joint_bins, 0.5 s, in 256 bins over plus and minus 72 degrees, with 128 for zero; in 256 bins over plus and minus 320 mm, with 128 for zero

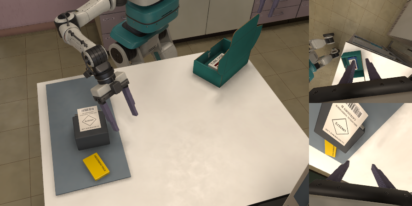R joints 79 86 -68 74 91 -75 -15, 487 -640 111, 45 -1 -89, -2 100 -3, 87. L joints 111 15 -89 41 112 -102 -58, 592 120 250, 0 -26 -97, 100 0 0, 40. Torso joints 314. Base. Camera 1091 -1145 1030, -46 51 -73, 74 67 0

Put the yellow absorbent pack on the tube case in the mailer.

126 119 125 83 128 147 126 174 128 129 128 129 128 129 128 80 129 128 128 128
